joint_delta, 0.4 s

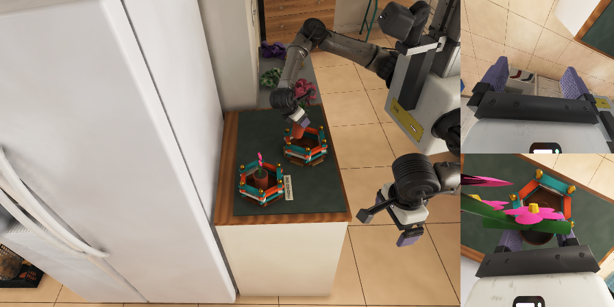R joints 120 20 -123 91 -43 95 34, 471 -117 204, -47 -18 -87, -37 93 0, 58. L joints -12 122 23 96 122 -94 18, 429 475 347, 0 0 -100, 0 -100 0, 94. Torso joints 527. Base. Camera 778 807 1036, 1 -70 -71, -98 15 -15

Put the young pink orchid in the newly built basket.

R455512467478628506628496
